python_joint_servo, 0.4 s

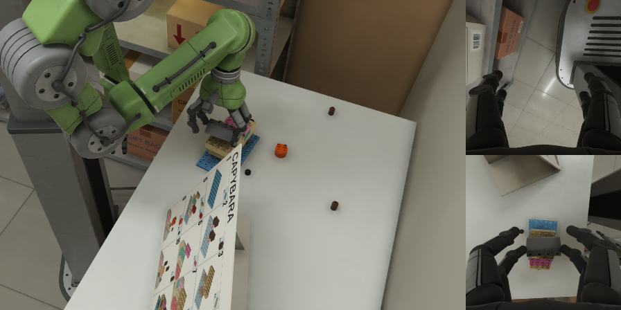R joints -33 -48 54 104 109 156 -8, 254 -104 947, -7 -11 -99, -89 46 1, 74, tips 18 -45 147, 18 45 146, -18 37 147, -18 -37 147. L joints -20 -18 -9 34 155 17 -54, -26 261 525, -8 13 -99, 0 -99 -13, 126, tips 18 74 147, 18 -74 147, -18 -74 147, -18 74 147. Torso joints 820. Base. Camera 172 -843 1815, 10 61 -79, 99 -8 6
right.servo_j([-0.567, -0.845, 0.938, 1.810, 1.908, 2.719, -0.147])
right.gripper.move(0.074)
right.move_thumb(0.018, -0.045, 0.147)
right.move_index(0.018, 0.045, 0.146)
right.move_middle(-0.018, 0.037, 0.147)
right.move_ring(-0.018, -0.037, 0.147)
left.servo_j([-0.349, -0.316, -0.155, 0.602, 2.701, 0.305, -0.940])
left.gripper.move(0.126)
left.move_thumb(0.018, 0.074, 0.147)
left.move_index(0.018, -0.074, 0.147)
left.move_middle(-0.018, -0.074, 0.147)
left.move_ring(-0.018, 0.074, 0.147)
torso.move(0.820)
base.move(0.000, 0.000, 0.000)

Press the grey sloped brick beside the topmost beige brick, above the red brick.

right.servo_j([-0.550, -0.840, 0.923, 1.790, 1.960, 2.666, -0.003])
right.gripper.move(0.075)
right.move_thumb(0.018, -0.046, 0.146)
right.move_middle(-0.018, 0.022, 0.144)
right.move_ring(-0.018, -0.023, 0.144)
left.servo_j([-0.349, -0.312, -0.157, 0.597, 2.697, 0.301, -0.935])
